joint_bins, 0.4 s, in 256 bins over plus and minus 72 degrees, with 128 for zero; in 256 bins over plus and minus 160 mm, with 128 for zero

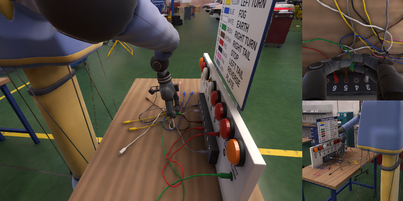R joints 80 41 -110 122 -67 -34 82, 610 -169 70, 24 1 -97, 7 100 3, 2, tips 0 -16 160, 15 5 160, -15 13 161. Torso joints 894. Base. Camera 624 -799 538, -16 83 -53, 99 16 -6

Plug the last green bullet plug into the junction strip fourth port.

127 124 129 117 132 132 121 0 128 128 128 128 128 128 128 128 128 128 128 128 128
